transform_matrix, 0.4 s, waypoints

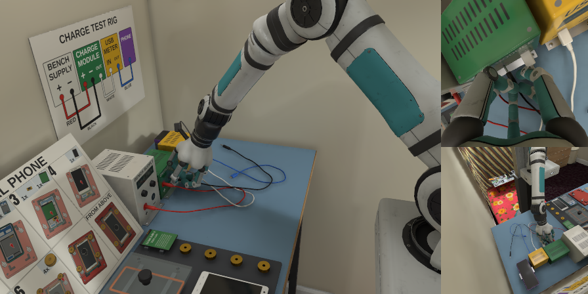R 688 -271 37, 43 3 -90, -90 -7 -44, 0, tips 0 -1 126, 17 -5 147, 9 9 132, -8 7 133, -17 -10 146. Base. Camera 272 520 647, 30 -81 -50, -94 -33 -4
matrix: 0.072 -0.898 0.435 0.688 -0.997 -0.066 0.030 -0.271 0.001 -0.436 -0.900 0.037; gripper: 0.000; thumb: 0.000 -0.001 0.126; index: 0.017 -0.005 0.147; middle: 0.009 0.009 0.132; ring: -0.008 0.007 0.133; little: -0.017 -0.010 0.146
base: 0.000 0.000 0.000

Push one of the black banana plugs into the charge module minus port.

matrix: 0.074 -0.897 0.436 0.690 -0.997 -0.068 0.030 -0.271 0.003 -0.437 -0.899 0.037; thumb: 0.000 0.000 0.126; index: 0.017 -0.006 0.147; middle: 0.004 0.005 0.127; ring: 0.000 0.001 0.126; little: -0.016 -0.001 0.146
